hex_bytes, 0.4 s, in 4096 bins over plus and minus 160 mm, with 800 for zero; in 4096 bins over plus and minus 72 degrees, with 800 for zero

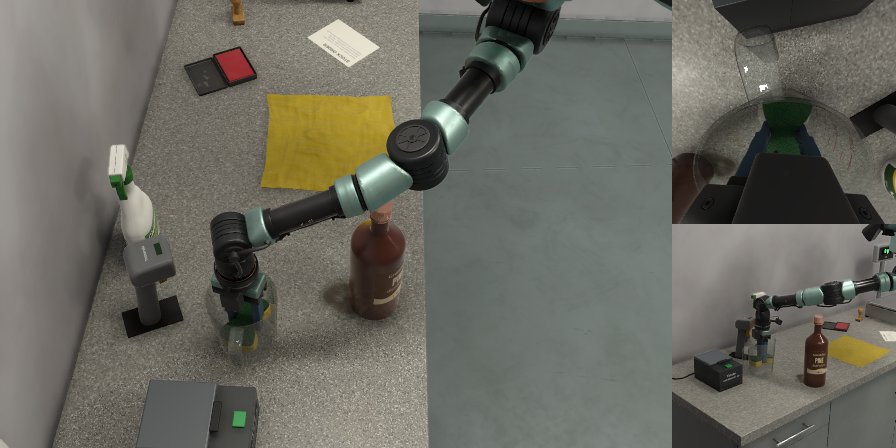R -153 1156 660, 0 100 0, -95 0 32, 36. Camera 1217, 0 80 60, 100 0 0

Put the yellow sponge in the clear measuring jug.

800800800800800800246
